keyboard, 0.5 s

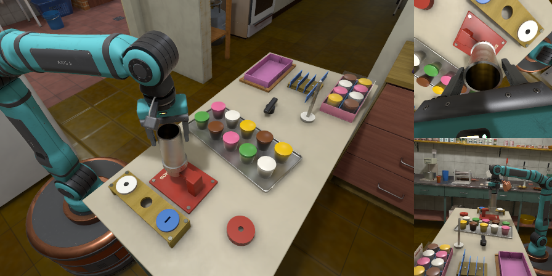R -114 445 423, 0 100 0, -99 1 -15, 76. Base. Camera 642, -3 73 69, 100 4 0

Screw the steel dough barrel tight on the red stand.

> x15
